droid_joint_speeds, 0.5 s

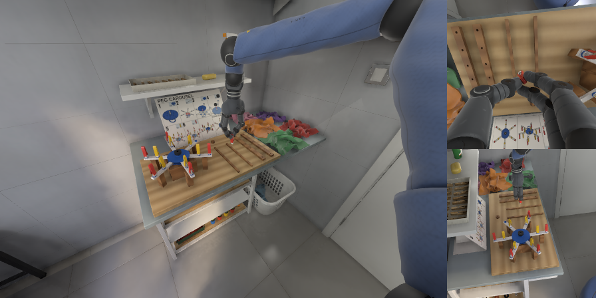R joints 128 29 -122 99 -73 31 53, 785 -174 147, -1 1 -100, -22 98 2, 0, tips 0 -10 175, 15 13 178, -15 2 174. Torso joints 483. Base. Head -10 35. Camera 143 -20 516, 80 -14 -58, -17 -99 0

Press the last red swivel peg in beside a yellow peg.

[-0.04, -0.18, 0.14, -0.10, 0.04, 0.00, 1.56, 1.00, 0.000, 0.000, 0.000, 0.000, -0.003, 0.000, 0.000, 0.000, 0.000, 0.002, 0.000, 0.000, 0.000, 0.00, 0.00]
